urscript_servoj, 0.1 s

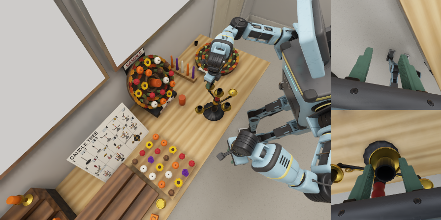R joints 126 21 -89 83 -81 95 103, 544 -88 229, 0 0 -100, -65 -76 0, 43. L joints 128 57 -84 92 -83 105 -137, 519 361 270, 0 0 -100, 10 -99 0, 44. Torso joints 415. Base. Camera 750 533 1113, 8 -46 -88, -99 3 -11
servoj([2.1946, 0.3726, -1.5604, 1.4556, -1.4160, 1.6634, 1.8033]) # right
rq_move(154) # right
servoj([2.2270, 0.9882, -1.4722, 1.6050, -1.4453, 1.8373, -2.3976]) # left
rq_move(152) # left
set_torso([0.415])
set_base([0.000, 0.000, 0.0000])

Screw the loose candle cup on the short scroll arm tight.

servoj([2.1780, 0.3723, -1.5350, 1.4566, -1.4340, 1.6808, 1.3618]) # right
set_base([0.000, 0.000, -0.0001])
